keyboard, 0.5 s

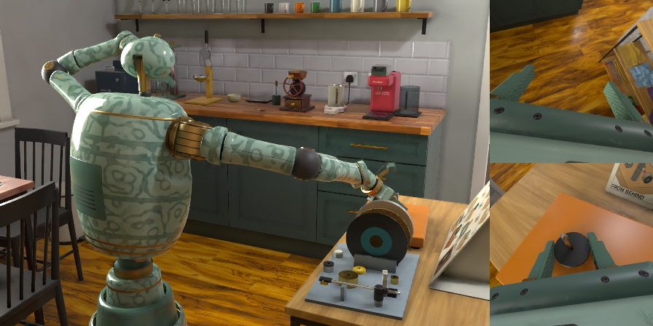R 504 657 1741, 72 63 28, 36 1 -93, 50. L -310 282 2142, 58 73 36, 52 1 -85, 110. Base. Camera 724, 0 28 96, 100 1 0

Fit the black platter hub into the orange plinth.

R> a1 r1 z12
